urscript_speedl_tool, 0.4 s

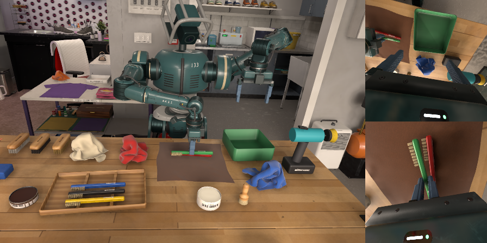R 70 566 915, 0 100 -1, -5 1 100, 12. L 305 339 968, 0 100 0, 100 0 3, 110. Base. Camera 604, 2 43 90, 100 -6 0

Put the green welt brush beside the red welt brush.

speedl(in_tool([-0.002, 0.000, 0.010, 0.00, 0.00, 0.02]), a=5) # right
rq_move(239) # right
speedl(in_tool([0.000, 0.000, 0.000, 0.00, 0.00, 0.00]), a=5) # left
rq_move(0) # left
set_base([0.000, 0.000, 0.000])
